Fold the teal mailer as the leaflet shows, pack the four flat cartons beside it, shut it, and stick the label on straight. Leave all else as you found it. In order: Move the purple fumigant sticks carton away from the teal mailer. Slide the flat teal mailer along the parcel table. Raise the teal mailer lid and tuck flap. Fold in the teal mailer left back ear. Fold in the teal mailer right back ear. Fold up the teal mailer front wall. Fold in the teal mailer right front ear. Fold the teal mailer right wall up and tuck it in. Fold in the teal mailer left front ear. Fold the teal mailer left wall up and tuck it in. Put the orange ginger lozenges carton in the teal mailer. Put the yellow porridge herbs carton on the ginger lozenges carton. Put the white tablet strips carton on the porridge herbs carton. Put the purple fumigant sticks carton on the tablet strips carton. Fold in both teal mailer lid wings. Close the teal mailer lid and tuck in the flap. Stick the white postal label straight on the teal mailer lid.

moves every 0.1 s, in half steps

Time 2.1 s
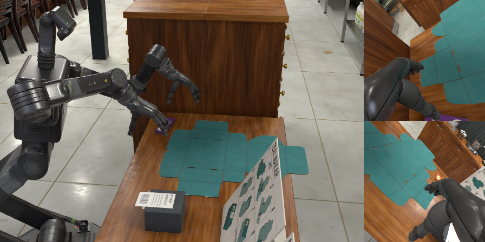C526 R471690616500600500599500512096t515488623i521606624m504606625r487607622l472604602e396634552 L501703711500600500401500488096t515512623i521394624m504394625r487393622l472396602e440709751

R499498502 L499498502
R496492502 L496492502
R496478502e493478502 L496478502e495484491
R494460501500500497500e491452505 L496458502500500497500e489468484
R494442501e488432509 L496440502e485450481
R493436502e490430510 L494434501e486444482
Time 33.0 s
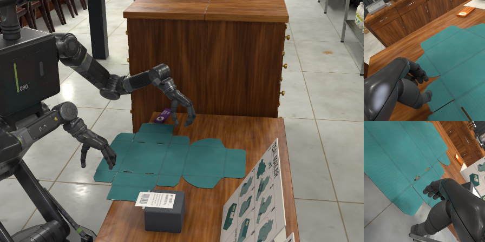C526 R426722616497599488599505516079t515500625i521593626m504594626r488594622l472595607e354680555 L502719691496595470403504524017t516465622i521436624m504432624r487432622l472430609e421704755

R511500541498456496500t500498500 L582494498470484497500t500501502r500504500
R511500541499456494500t500498500i500503500m500502500r500503500l500503499 L582496495471486498500t499505503i500500502m500503501r500505500l500505500
R512498543499456494500 L586502493471490498500t500500501i500503501m500504501r500505500l500505500
R512498543499456494500t500498500i500503500m500502500r500502500l500505498 L591504490473494499500t500496500i500505500m500505500r500505500l500505500
R511498541499456494500 L594510487473498499500t500495500i500506500m500505500r500505500l501505500
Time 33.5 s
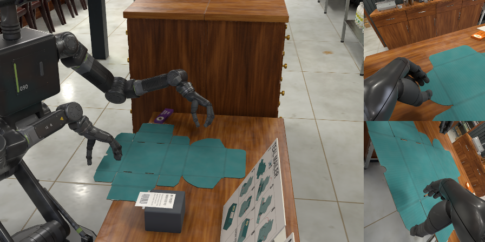C526 R430723626505599486587502549085t515497625i521597626m504597626r488598622l472597606e359678557 L523719688499586449401508515014t515468624i521439626m504438625r487439622l472438609e428704745

R510498543499456494500t500497500i500502500m500503500r500502500l500503499 L595512485473500499500t500495500i500506500m500506500r500505500l501505500
R511498541499456494500 L596514484473500499500t500495500i500506500m500505500r500505500l500505500
R511498541498456496500t500497500i500502500m500503500r500503500l500502499 L593512484474500498500t500495500i500506500m500505500r500505500l500504500
R509498537498460496500 L582510485477498497500t500495500i500506500m500506500r500505500l500504500
R507498533498466496500 L573510488481498498500t500495500m500505500r500505500l500504500
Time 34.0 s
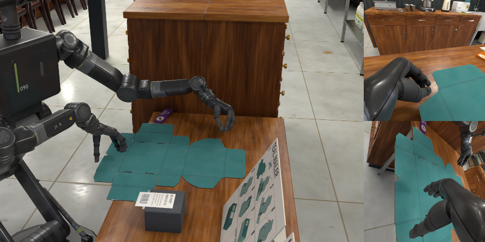C526 R433723636513598488565501576093t515493624i521600626m504600626r487601622l472600605e365675559 L545722684499573432401511513000t515460625i521447626m504446626r487447622l472444609e443696731

R507496531499470494500t500499500i500502500m500502500r500502500l500502499 L561508489483498499500t500496499i500504499m500501500
R507498533498466496500e529482512 L539502492t501487495i500509496m500504498
R509498537498460496500t500498499i500502499m500503499r500503500l500502499 L515500494t502475489i499515494m501507497
R511498541498456496500 Lt502483493i499510496m500505498
R511498541499456494500t500498499i500502499r500502500l500502499 Lt501494498i498506498m500501500
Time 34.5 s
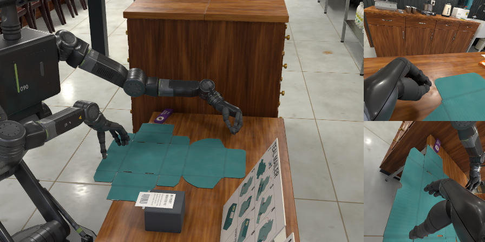C526 R436723644520598491539500592096t515491624i521602625m504603625r487604622l472602604e372671563 L552723683500569427401512512000t515455623i522448626m504450625r487449622l472447609e451687724

R511504539499460494500m500501500 Lt501500500i498503499m500499500
R508514532498466496500t500499500 Lt500500499
R502532520500480497500 Li500503499
R499546507
R498554499
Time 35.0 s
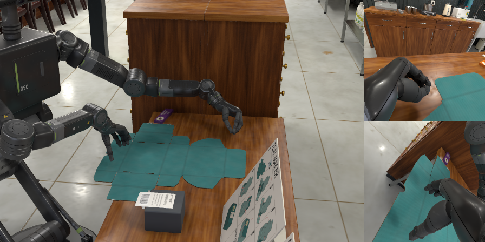C526 R438729650523597495521500598096t515490624i521604624m504604625r487605622l472603603e376673568 L552723683500569427401512511000t514458623i521448626m504449625r487449622l472447609e451687724

R500548497500500500500
R498540499
R500530500 L497498498
R498522499 L494508478
L492518455
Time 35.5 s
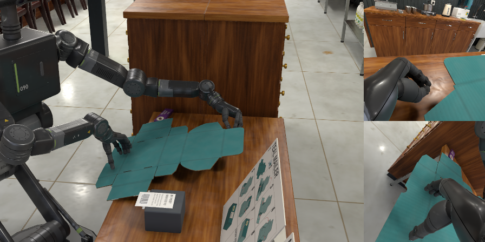C526 R439737650524597495521500598096t515490624i521604624m503604625r487605622l472603603e375678569 L551724681500569427401512512000t514458623i521448626m504449625r487449622l472447609e451687723

L490522441
Rm501501501 L490516441
L490508447
L491502450
L491498453
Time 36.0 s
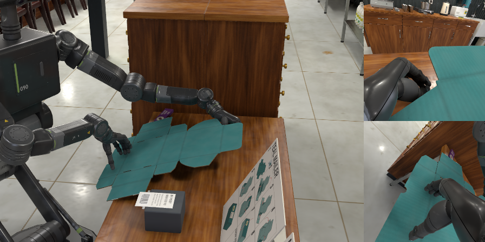C526 R439737650524597496521499598096t515490624i521604624m504604625r487605622l472603603e375678569 L550728668500569427401512512000t514458623i521448626m504449625r487449622l472447609e450689717

R500500500m501501500 L491498453
R510498497498500499500 L492496468
R519494495498500496500 L495498484
R525494494496502495500
R526492495496502492500
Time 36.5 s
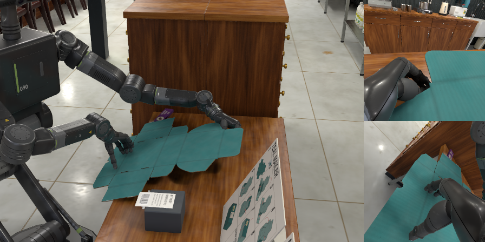C526 R442736650526596495520499598096t515490624i521604624m506606625r487605622l472603603e376678570 L549728663500569427401512512000t514458623i521448626m504449625r487449622l472447609e449690714

R529492495496502492500
R529494492496502489500m497499501 Li500503499
R529494492496502489500m497498501
R528496494496502489500m496497501 L497496500t501497500
R528498494494502488500e509492507
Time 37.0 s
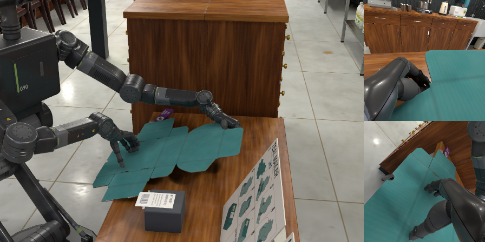C526 R448735649534594494520499598096t515490624i521604624m505606625r487605622l472603603e377677571 L549728663499569427401512512000t514458624i522449626m504449625r487449622l472447609e449690714

R529500492495502486500
R529502492494502485500m497496501
R529504492495502486500
R527506491493504487500m499496501
R529510489493504487500i499498501
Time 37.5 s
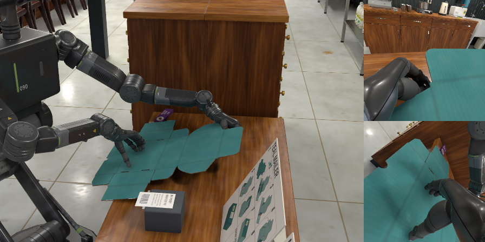C526 R454734648544589493519498598096t515489623i522608623m502603626r487605622l472603603e378677572 L549728663500569427401512512000t514457624i522448626m504448625r487449622l472447609e449690714

R525514487493508487500i498496502
R521520483494510488500i498493502m501499500
R516524479493514489500i498491503m501501500
R514528475493512489500i500491503m502502500
R507524478495510494500t501503501
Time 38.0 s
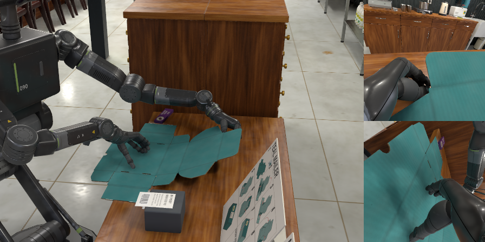C526 R458735647553584488525498597096t513488623i519607623m504603626r487605622l472603603e377681573 L549727663500569427401512512000t514457624i522448626m504448625r487449622l472447609e449690714

R505522481i502492503m501502499
R503522482t504504501i502491503 L500500497500500500500
Ri503490503
Rt506504502
Ri503488504
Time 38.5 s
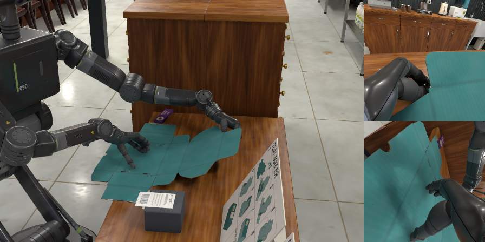C526 R458735646553584487526498596096t512488623i519609623m504605625r487605622l472603603e376682573 L548727663499568427401512512000t514457624i522448626m504448625r487449622l472447609e449689714

Rt507504501i504486504 L498486496500502500500i499503499
Rt507504501 L491462493502506501500
Rt507504501i504485504 L485438491502508501500
Rt507505502i503484505 L483430489502510501500i500503499
Rt507506502i504483505 L481428488500510503500t501498499
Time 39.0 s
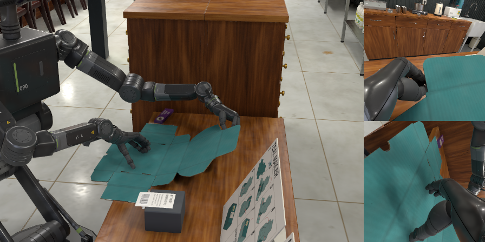C526 R459734646554583487527498596096t514488623i520608623m504605625r487605622l472603603e376682573 L546717662495569427402511517000t514457624i522448626m504448625r487449622l472447609e449690716

Rt507507502i504482505 L481426488500512503500
Rt508507501 L473422492500512503500t501498499
Rt507506501i504482504 L458416498502514504500
Ri505481504 L444412504502516504500
Rt507506501 L433412508504516505500
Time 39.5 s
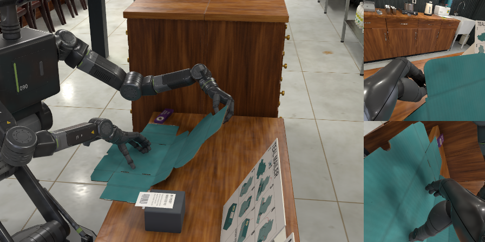C526 R459734646554583487527498596096t514488622i520607623m504605625r487605622l472603603e376682573 L538700662486569429404508527000t513457623i522448626m504448625r487449622l472447609e449690721

Ri505481505 L424414510502518507500i499503499
Ri505482504 L417422512504520505500
Ri506482504 L412430513504522505500
L406438513504524505500
L401446514504524505500
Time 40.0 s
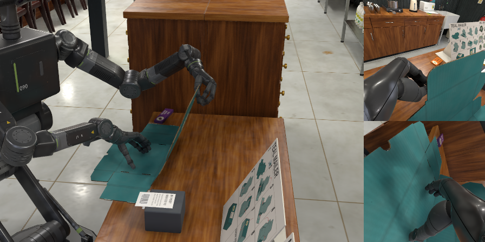C526 R459734646554583487527498596096t515488622i520607623m504605625r487605622l472603603e376682573 L518683665474570434409504541000t513457623i521448626m504448625r487449622l472447609e447691730

Rt507505501 L398458514505526504500
L395470515505526504500
Rt507506502 L392480515505526504500
Ri506483504 L389492515505528504500
L389504515504528501500
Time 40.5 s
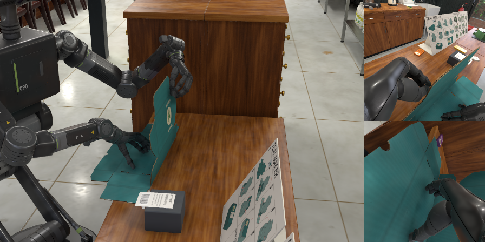C526 R459734646554583487527497596096t515487622i520606624m504605625r487605622l472603603e376682573 L490677670459572445420500560000t514457623i521448626m504448625r487449622l472447609e442695738

L392516515504528498500
Rt507506501 L392526515504526498500
L398540514505528496500
Ri506483504 L406556510506528495500e444540523
L421564507508528493500e447538517
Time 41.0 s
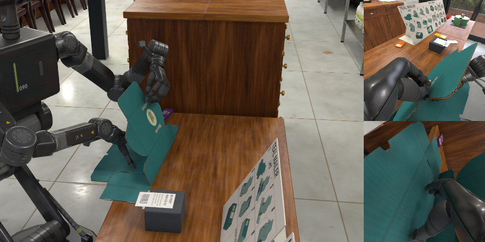C526 R459734646554583487527498596096t515488622i521606624m504605625r487605622l472603603e376682573 L468684674452576456433501574000t514457623i521448626m504448625r487449622l472447609e431702746

Ri507483504 L435564505508524493500
Rt508505501 L466542501
L497512498501502498500
L536474493498490503500
L570446488496478505500
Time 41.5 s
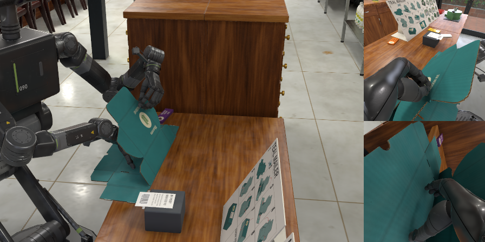C526 R459734646554583487528497596096t515488622i521606624m504605625r487605622l472603603e376682573 L463689675450577461438500579000t514457623i521448626m504448625r487449622l472447609e425706747

L593434484495470506500t501498499i500502499r500499500
L605436483495468506500t501501500i500499499m500499500r500497500l500498500
L609450481495468506500t501507501i500494500m500495501r500493500l500494500
Rt507505501 L614464477495470504500t500508501i501491501m500494501r500493500l500493500e551466461
Rt506505501 L617478477495470504500t500508500i500494500m500494500r500494500l500494500
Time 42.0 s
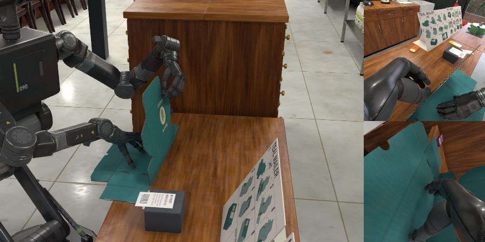C526 R459734646554583487528497596096t515488622i521606624m504605625r487605622l472603603e376682573 L488677670458573446421500561005t514463624i522442626m504443626r487443622l472441609e439696741

L618488475496472502500t500507501i500495500m500495500r500495500l500495500
L617498477497472500500t501507500m500496499r500496500l500496500
L614510477497472498500t501507501i499496500m500496500r500496500l500495500
Rt505505501 L608520482498472496500t501507500i499496500m500495500r500495500l500495500
L603528489499474494500t500503500i499496499l500496500
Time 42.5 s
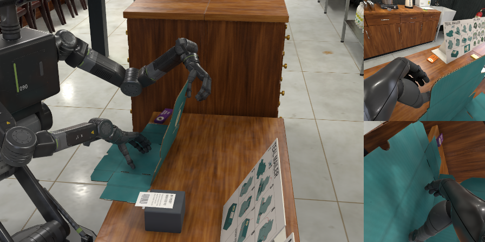C526 R459734646554583487528497596096t515488622i521606624m504605625r487605622l472603603e376682573 L515678665470572437410501543021t515472624i521436626m504437625r487436622l472434609e447690732

L593532501501476496500t500503500i500496500m500495500r500495500l500495500
L585536515504480495500i500496500m500496500
L568534533505484496500t500504500i500495500m500495500r500495500l500495500
L548534545507486498500
L525532555507488498500t500504500i500496500m500496500r500496500l500496500
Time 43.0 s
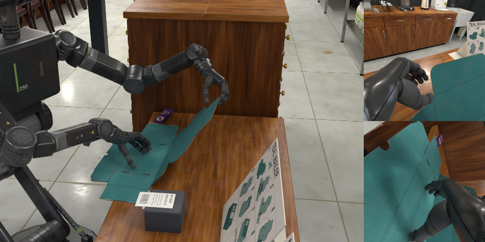C526 R459734646554583487528497596096t515488622i521606624m504605625r487605622l472603603e376682573 L531686672480574436405502531031t515476624i521430625m504430625r487430622l472428609e451686729

Rt504505501 L504532564507490498500t500504500i500496500m500496500r500496500l500496500
L488530567506492499500t500505500i500495500m500495500r500495500l500495500
Ri506483504 L482528572507492501500t500505500i500496500m500496500r500496500l500496500
L476530570507494501500t500504500i500496500m500496500r500496500l500496500
Rt504505501 L473530568507494501500t500504500i500496500m500496500r500496500l501496500
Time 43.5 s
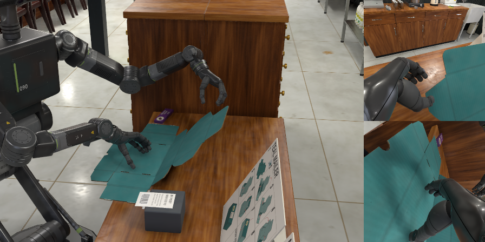C526 R459734646554583487528497596096t515488622i521606624m504605625r487605622l472603603e376682573 L529693686485577438403501525042t515482624i521425625m504424625r487424622l472422609e445690740

L462536562507494501500t500504500i500496500m500496500r500496500l501496500
L454538556507492501500t500505500i500495500m500496500r500495500l500496500
L443544547507492501500m500496500l500496500
L432548538504490501500t500505500i500495500m500495500r500495500l500495500
L424552532504490501500
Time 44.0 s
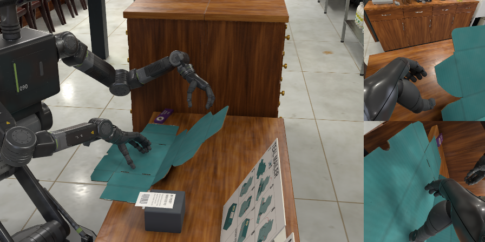C526 R459734646554583487528497596096t514488622i521606624m504605625r487605622l472603603e376682573 L518702700489580441402500519055t515488624i521418625m504418625r487418622l472415609e432698752

L420554529506490499500t500505500i500495500m500495500r500495500l500496500e410548531
L420554529506492499500l500497500e409544526
Ri505483504 L418556527507492501500t501505500i500495500m500495500r500495500l500497500e406542520
L434546522504492501500l500497499e424530517
L463526512
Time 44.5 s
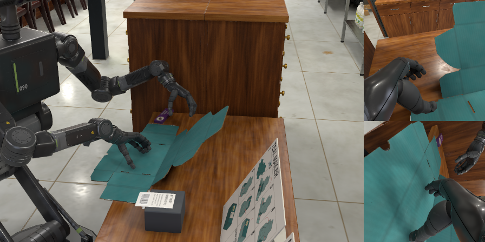C526 R459734646554583487528497596096t514488622i521607624m504605625r487605622l472603603e376682573 L498715707495583444401501510068t515495624i521411625m504411625r487411622l472410609e410708758

hold
L501500496502502501500t500501500
hold
Ri506483504
hold
Lt500503500i500497500m500497500r500497500l499495498
L499502494
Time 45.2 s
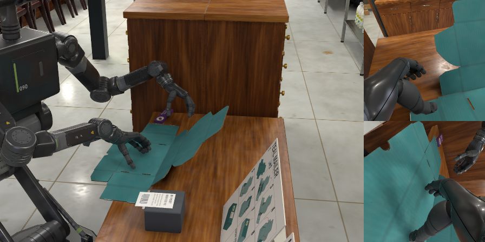C526 R459734646554583487528497596096t514488622i521606624m504605625r487605622l472603603e376682573 L498716707494583444401500511072t515497624i521409625m504409625r487409622l473411609e409708759

L499506492t500503500i500497500m500497500r500497500l499494498
L496508489t500503500i500497500m500497500r500497500l499493498
L496508489t500504500i500497500m500497500r500497500l499494498
L496506489t500505500i500496500m500496500r500496500l500495498
L496506489t500503500
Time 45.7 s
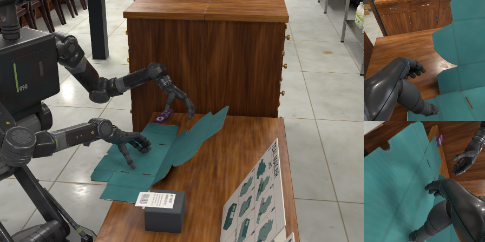C526 R459734646554583487528497596096t514488622i521606624m504605625r487605622l472603603e376682573 L497717706494583444401500511083t515503624i521404625m504405625r487404622l472404606e407709758

L496506489502502501500t500504500i500495500m500495500r501495500l500496498
L496508489
L496508489t500505500i500496500m500495500r500495500l500496498
Ri507482504 L496508489t500503500i500497500r500497500
L496506489t500504499i500496499m500495500r500495500l500495497
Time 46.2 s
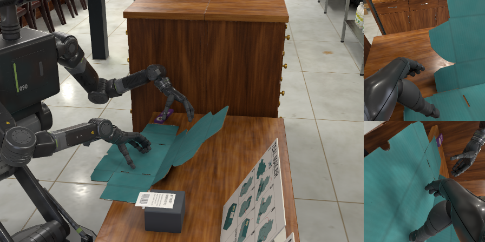C526 R459734646554583487528497596096t514488622i521606624m504605625r487605622l472603603e376682573 L495719704493583445401500511095t515509624i521398625m504398625r488398622l472399604e407710757

L496510489m500497500r500497500
L495518486499500502500t500503499i500497499m500496500r500496500l500497498
L495530481497498500500t500503499l499496498
L493544469494496501500
L491548460494494501500
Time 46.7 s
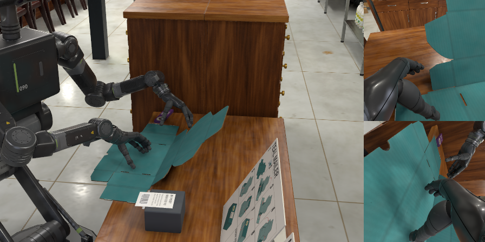C526 R459734646554583487528497596096t514488622i521606624m504605625r487605622l472603603e376682573 L494724701494582443401500510096t515512623i521394624m504394625r488393622l472397603e404713755

L486534446
Ri506483504 L479512446
L465490457497502500500
L448478472492504501500i502503501
L435474483490506503500i502507503
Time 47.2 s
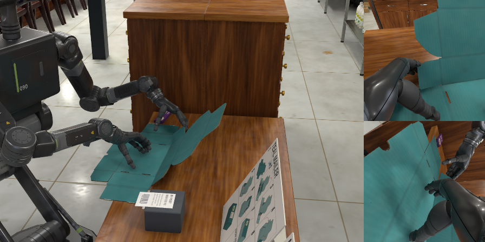C526 R459734646554583487528497596096t514488622i521606624m504605625r487605622l472603603e376682573 L487725692496579439400501508096t515512623i520385620m504394625r488393622l472396602e398716751

L429472480489506504500i502511505
L439472468488504503500i502512505
L454472452485502503500i501508503
L473482436
L492492425493502502500i501503501
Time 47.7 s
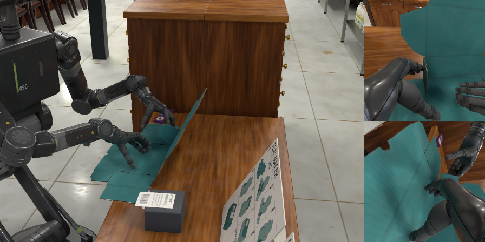C526 R459734646554583487528497596096t514489622i521606624m504605625r487605622l472603603e376682573 L475720682493573432400500510096t515512623i521399626m504394625r488393622l472396602e390719749

L507504422i501501500e519518446
L514514430i501499500
L511512453i501498499
L502502481501502498500i500495498
L483480509507506498500i500495498
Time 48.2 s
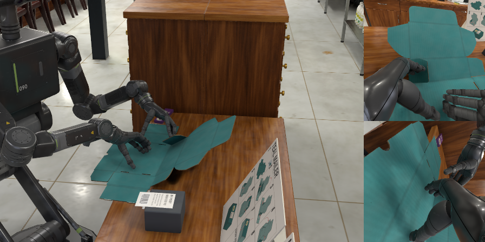C526 R459734646554583487528497596096t514489622i521606624m504605625r487605622l472603603e376682573 L477721671493573432401500510096t515512623i522400626m504394625r488393622l472396602e394721740

L462460526514512498500i499494498
L448440538520518498500
L447436540521520499500i500494498
L463456525514514498500i500496499
L485482509507506501500
